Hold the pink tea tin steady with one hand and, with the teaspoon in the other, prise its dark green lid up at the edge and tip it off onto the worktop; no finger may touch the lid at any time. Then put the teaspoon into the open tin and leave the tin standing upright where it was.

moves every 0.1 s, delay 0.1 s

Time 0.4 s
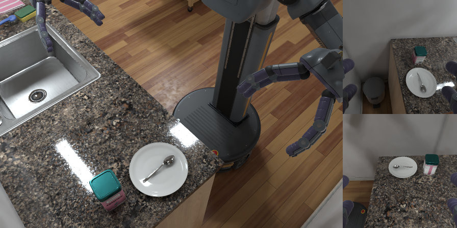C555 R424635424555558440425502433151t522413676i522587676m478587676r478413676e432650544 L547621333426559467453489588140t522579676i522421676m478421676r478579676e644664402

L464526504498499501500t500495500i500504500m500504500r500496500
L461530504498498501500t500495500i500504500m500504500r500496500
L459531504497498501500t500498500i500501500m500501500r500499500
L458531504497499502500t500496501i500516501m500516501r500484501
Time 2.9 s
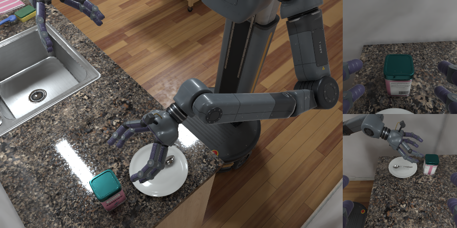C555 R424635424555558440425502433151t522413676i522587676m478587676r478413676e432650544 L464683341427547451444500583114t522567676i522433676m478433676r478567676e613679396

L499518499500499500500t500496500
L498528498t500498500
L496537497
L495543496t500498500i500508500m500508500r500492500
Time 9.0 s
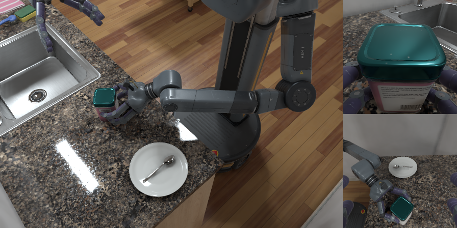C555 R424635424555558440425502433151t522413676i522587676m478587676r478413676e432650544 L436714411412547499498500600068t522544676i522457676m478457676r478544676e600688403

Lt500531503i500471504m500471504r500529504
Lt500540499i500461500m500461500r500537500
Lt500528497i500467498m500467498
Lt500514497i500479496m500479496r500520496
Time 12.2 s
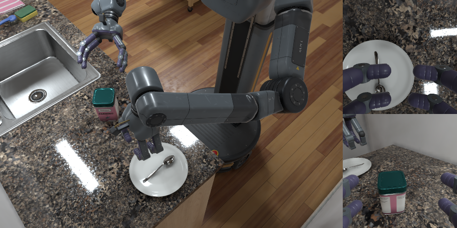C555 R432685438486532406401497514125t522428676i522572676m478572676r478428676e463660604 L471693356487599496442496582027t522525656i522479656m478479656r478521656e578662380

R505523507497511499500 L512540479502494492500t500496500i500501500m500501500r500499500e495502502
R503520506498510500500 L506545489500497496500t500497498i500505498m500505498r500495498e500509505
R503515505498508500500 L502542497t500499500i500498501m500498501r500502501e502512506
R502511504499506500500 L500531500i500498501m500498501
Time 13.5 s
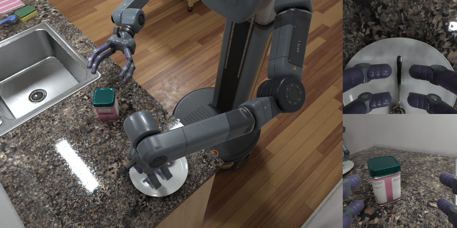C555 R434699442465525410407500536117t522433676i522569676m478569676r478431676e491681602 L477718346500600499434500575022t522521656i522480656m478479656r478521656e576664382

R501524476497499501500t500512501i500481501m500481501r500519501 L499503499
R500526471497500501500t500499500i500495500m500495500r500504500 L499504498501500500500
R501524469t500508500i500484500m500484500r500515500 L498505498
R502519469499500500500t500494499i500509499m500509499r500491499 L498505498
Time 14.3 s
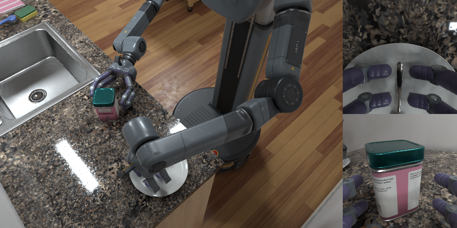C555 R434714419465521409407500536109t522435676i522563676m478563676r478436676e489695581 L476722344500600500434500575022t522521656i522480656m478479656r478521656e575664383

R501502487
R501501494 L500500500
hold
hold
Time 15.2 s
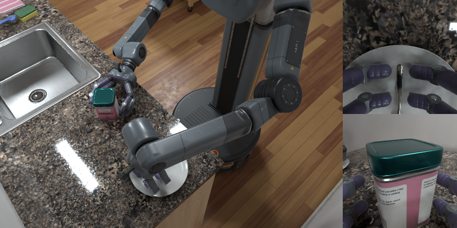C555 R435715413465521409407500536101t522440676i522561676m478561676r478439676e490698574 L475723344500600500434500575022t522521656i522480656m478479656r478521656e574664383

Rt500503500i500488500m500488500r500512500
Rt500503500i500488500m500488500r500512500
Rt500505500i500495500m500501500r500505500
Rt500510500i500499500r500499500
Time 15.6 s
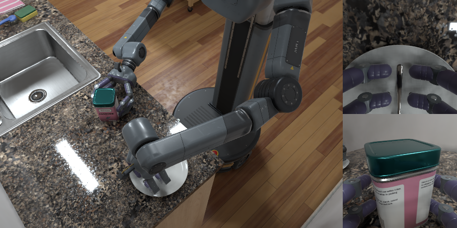C555 R435715413465521409407500536079t522448676i522546676m478548676r478453676e490698574 L475722344500600500434500575022t522521656i522480656m478479656r478521656e574664383

Rt500506500i500489499m500488499r500512499
Rt500518497i500469493m500468494r500531493
Rt500529493i500451484m500451486r500546486
R500500500t500533491i500451482m500451484r500548483
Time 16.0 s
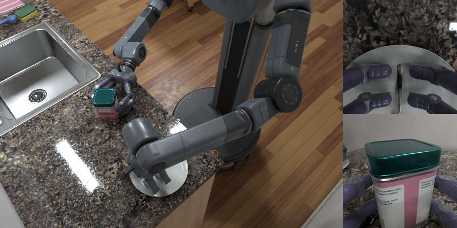C555 R435715413465521409407500536073t522452676i522544676m478547676r478455676e490698574 L475722344500600500434500575022t522521656i522480656m478479656r478521656e574664383

Ri500453483m500453485
hold
Rr500548484
Rt500532492
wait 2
L501501501
Rt500531492i500454484m500454486r500547485 L503503501
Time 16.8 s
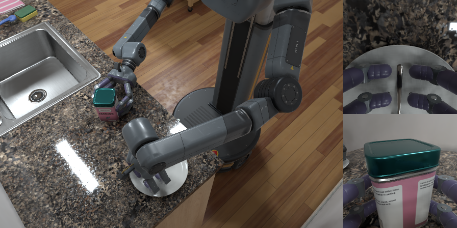C555 R435715413465522409407500536070t522453676i522543675m478545675r478455676e490698574 L475723344500600500434500575022t522521656i522480656m478479656r478521656e574664383

L503504501
L502504502
L501505502
L501505501
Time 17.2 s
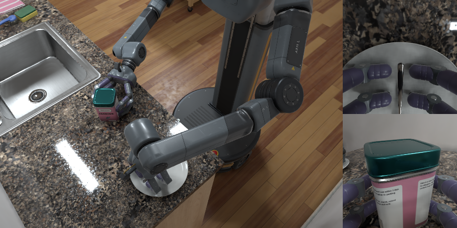C555 R435715413465522409407500536070t522453676i522542675m478545675r478455676e490698574 L476724345500600500434500575022t522521656i522480656m478479656r478521656e576665383

L500505500
L500505500
L500500500
hold
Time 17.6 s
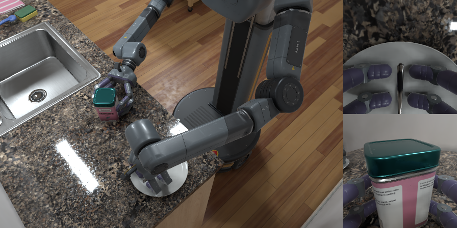C555 R435715413465522409407500536070t522453676i522542675m478545676r478455676e490698574 L477725345499600500434500575022t522520656i522480656m478479655r478520656e576665383

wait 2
L500500500
hold
Lt500494500i500505500m500505500r500495500
hold
Li500505500m500505500r500495500
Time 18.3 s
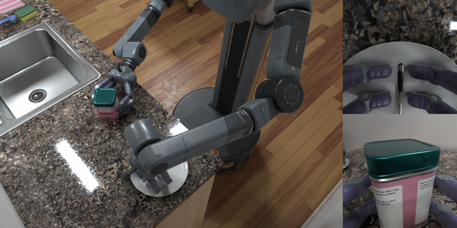C555 R435715413465522409407500536070t522453676i522542675m478545675r478455676e490698574 L477725345500600500434500575020t522519656i522480656m478480656r478520656e576665383

Lt500497500i500505500m500505500r500495500
Lt500498500i500505500m500505500r500495500
Lt500497500i500505500m500505500r500495500
Lt500497500i500505500m500505500r500495500
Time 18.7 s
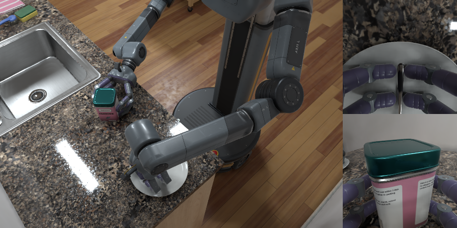C555 R435715413465522409407500536070t522453676i522542675m478545675r478455676e490698574 L477725345500600500434500575008t522514656i522487656m478487656r478513656e576665383

Lt500496500i500505500m500500501r500500501
Lt500499500i500501500m500499500r500501500
L500502500t500499499i500503498m500503498r500497498
L500503500t500498497i500505496m500506496r500494496
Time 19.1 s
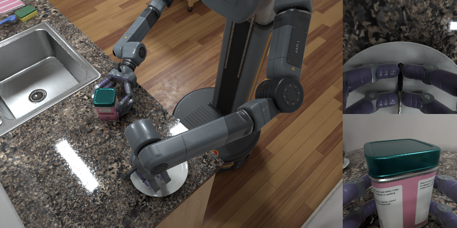C555 R435715413465522409407500536070t522453676i522542675m478545675r478455676e490698574 L477725345500600500434500575003t522511657i522489657m478488657r478512657e576665383

L500503500t500498498m500506497r500494497
L500503500m500504498
L500503500
hold
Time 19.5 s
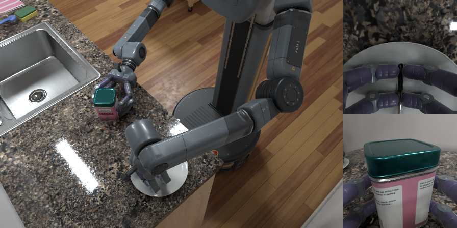C555 R435715413465522409407500536070t522453676i522542675m478545675r478455676e490698574 L477725345499600500434500575003t522512655i522490656m478490655r478511655e576665383

hold
L500504500
hold
L500503500
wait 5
L500498500
L500491500
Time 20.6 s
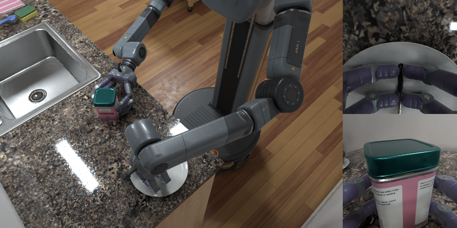C555 R435715413465522409407500536070t522453676i522542675m478545675r478455676e490698574 L477725345499600500434500575003t522512655i522490656m478489655r478511655e576665383

L500479500
L500467500
L498456502500501499500
L494451507500503499500
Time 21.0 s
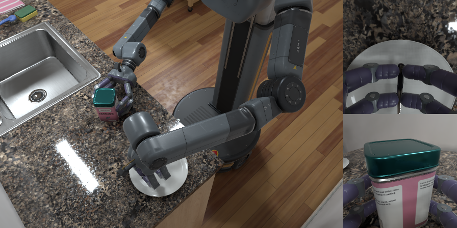C555 R435715413465522409407500536070t522453676i522542675m478545675r478455676e490698574 L476715345499600500434500575003t522512655i522490656m478489655r478511655e576663381

L484460519501508500500e485491498
L475473531501513500500e481491500
L469485539500517500500e479489500
L467491542500518500500e476493504
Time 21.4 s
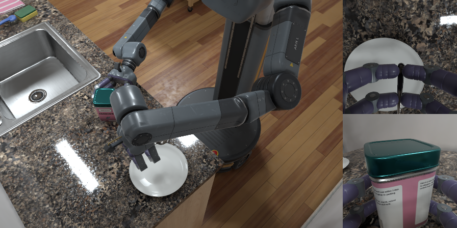C555 R435715412465522409407500536070t522453676i522542675m478545675r478455676e490698574 L468699355499600500446499584003t522512655i522490656m478489655r478511655e571658380

L467496543500518500500
L466496542501518501500
L466496542501518501500
L467495542500518501500
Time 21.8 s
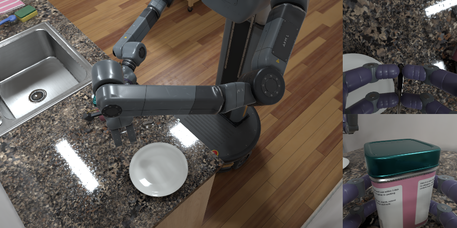C555 R435715412465522409407500536070t522453676i522542675m478545675r478455676e490698574 L454697374499600501471499596003t522512655i522490656m478489655r478511655e559655383

L467495542500518501500e471498514
L467495542501518501500e469498517
L467496542501518501500
L466495542500518502500
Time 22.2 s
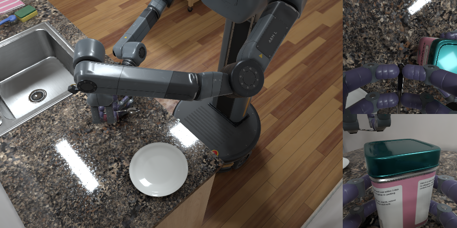C555 R435715412465522409407500536070t522453676i522542675m478545675r478455676e490698574 L440695393499600502499498600003t522512655i522490656m478489655r478511655e546654389

L467495542500518502500
L467496542500518501500
L467496542500518501500e469490526
L467495542500518502500e469489528
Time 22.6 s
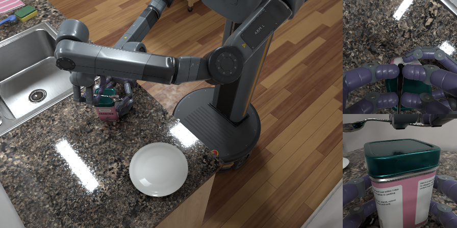C555 R435715412465522409407500536070t522453676i522542675m478545675r478455676e490698574 L425693411498600502527498596003t522512655i522490656m478489655r478511655e532649398

L467495542500518502500e470486530
L467495541500518501500e470481533
L467496542500518501500e470480538
L468497541500518502500
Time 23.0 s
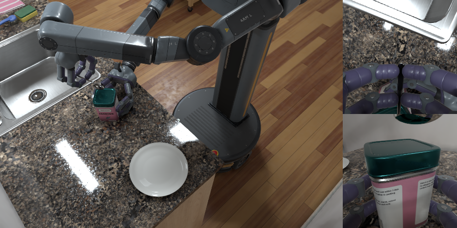C555 R435715412465522409407500536070t522453676i522542675m478545675r478455676e490698574 L411692430498600503552498585003t522512655i522490656m478489655r478511655e518642412

L475505533500515502500
L483515522500511502500
L494522508500506501500
L503524497500502501500
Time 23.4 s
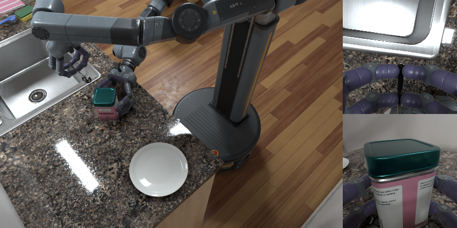C555 R435715413465522409407500536070t522453676i522542675m478545675r478455676e490698574 L402694442498600504568499573003t522512655i522490656m478489655r478511655e509634428

L506521493
L505515494m500503499r500496499
L503507498
hold
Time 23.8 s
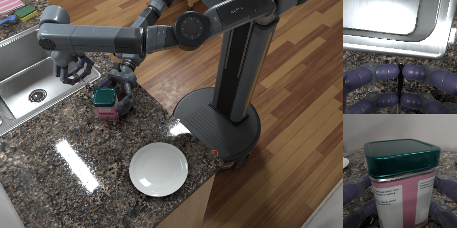C555 R435715413465522409407500536070t522453676i522542675m478545675r478455676e490698574 L403703441497600504569499572003t522512655i522490656m478489656r478511656e511639426

hold
hold
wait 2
L504500499501501501500
L508499498501502502500
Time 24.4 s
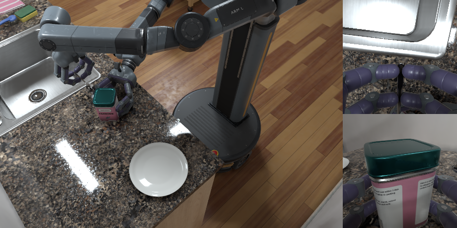C555 R435715413465522409407500536070t522453676i522542675m478545675r478455676e490698574 L403704441497600504569499572003t522512655i522490656m478489656r478511656e511640426

L510499497501502502500
L510499497
L507498497501500500500
L503495498501500500500
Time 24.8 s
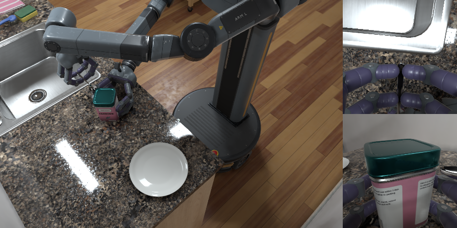C555 R435715413465522409407500536070t522453676i522542675m478545675r478455676e490698574 L407703440494600505571500570003t522512655i522490656m478489656r478511656e515645419

L501494499
L501493499
L501494500
L500495500
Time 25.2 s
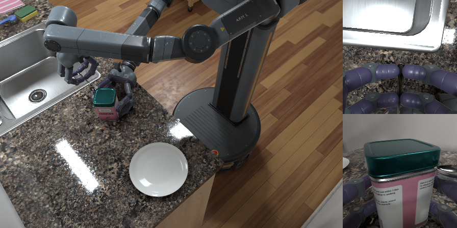C555 R435715413465522409407500536070t522453676i522542675m478545675r478455676e490698574 L408701439494600506571500570003t522512656i522489656m478490655r478510656e516645418

L500497500
L500498500
hold
hold
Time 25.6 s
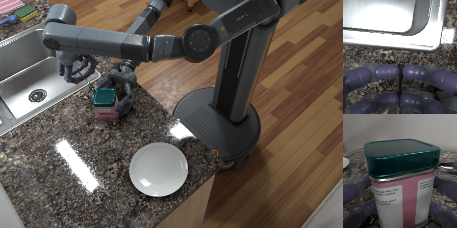C555 R435715413465522409407500536070t522453676i522542675m478545675r478455676e490698574 L408700439494600506571500571003t522512656i522489656m478490656r478509656e516644417

L500498500i500506497
L500496500
L500495500
L501495500t500497498r500497497
Lm500504498r500496497
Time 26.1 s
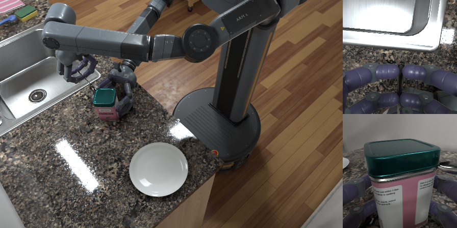C555 R435715413465522409407500536070t522453676i522542675m478545675r478455676e490698574 L408698439494600506571500571003t522512656i522490656m478490656r478510656e516644417

L500498500t500496498i500507496m500505497r500495496
hold
Lt500495497i500509495m500506496r500494495
Lm500507495r500493494
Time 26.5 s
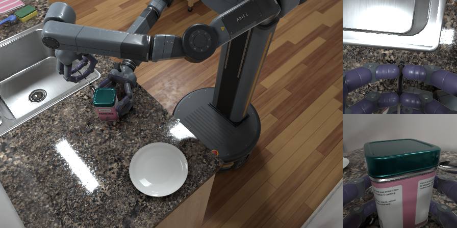C555 R435715413465522409407500536070t522453676i522542675m478545675r478455676e490698574 L408698439494600507571500570003t522512655i522490655m478490656r478510657e516644417

L501498501499500499500
L501496501498500499500t500494497i500511494m500508494r500491493
hold
Lt500493496i500512493m500509494r500490493
hold
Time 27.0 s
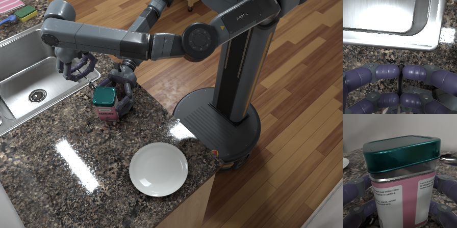C555 R435715413465522409407500536070t522453676i522542675m478545675r478455676e490698574 L408697439494600505571500570003t522512655i522490656m478490656r478510656e516643417

Lt500492495i500513492m500511493r500488492
hold
L500503501499500499500t500491495i500515491m500512492r500487491
L500507501498500497500
L500510501497500496500
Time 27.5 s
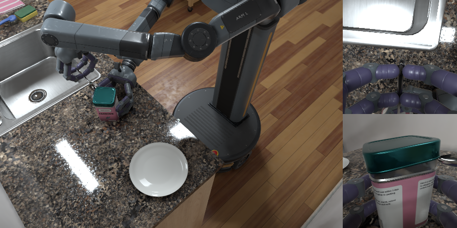C555 R435715413465522409407500536070t522453676i522542675m478545675r478455676e490698574 L408697439495600505571500570003t522512655i522490655m478490656r478510656e515643418

L500511501496500496500
L504508504
L508504505
L511501503500499500500e507512493
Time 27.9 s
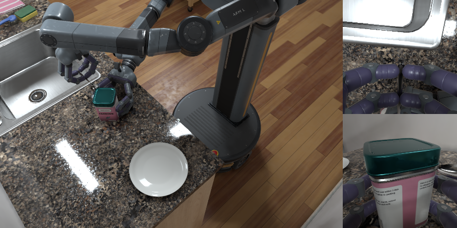C555 R435715413465522409407500536070t522453676i522542675m478545675r478455676e490698574 L409702440500600500571500570003t522512655i522490656m478490656r478510656e513642422

L512500501
L511499501
L509497499
L506494499
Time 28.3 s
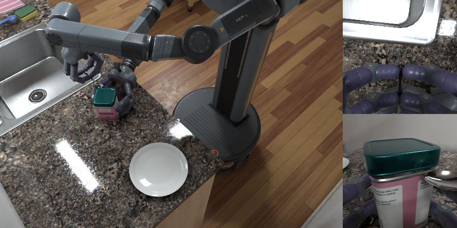C555 R435715413465522409407500536070t522453676i522542675m478545675r478455676e490698574 L413702441500600500570500571003t522512655i522490656m478490656r478510656e517646418

L502491499
L500490500
L500490499
L501491497
